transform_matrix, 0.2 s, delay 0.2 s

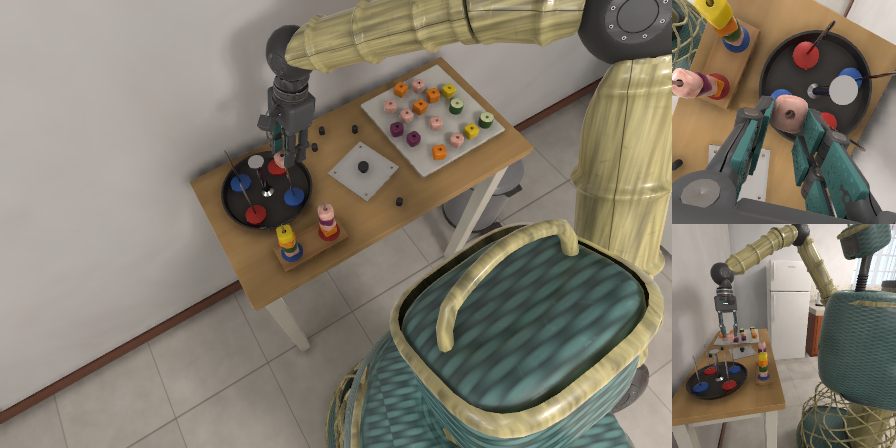R 596 186 191, -11 19 -98, 88 47 -1, 30. Base. Camera 50 148 905, 44 -3 -90, -19 -98 -6
matrix: -0.455 0.884 -0.107 0.596 0.863 0.467 0.191 0.186 0.219 -0.005 -0.976 0.191; gripper: 0.030
base: 0.000 0.000 0.000

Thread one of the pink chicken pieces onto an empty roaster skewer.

matrix: -0.455 0.884 -0.107 0.596 0.863 0.467 0.192 0.185 0.219 -0.006 -0.976 0.152; gripper: 0.028
